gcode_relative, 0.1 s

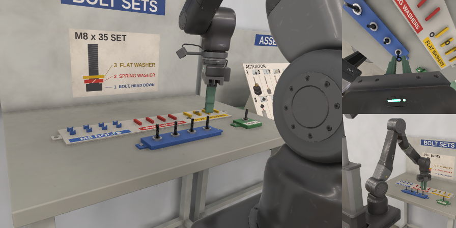R 447 -151 938, 0 0 -100, 81 -59 0, 15. Base. Camera -58 319 1116, 79 -54 -29, -55 -84 6

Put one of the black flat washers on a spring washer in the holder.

G91 G1 X-0.6 Y0.3 Z-2.2 A0.1 B0.1 C0.4 S0.0
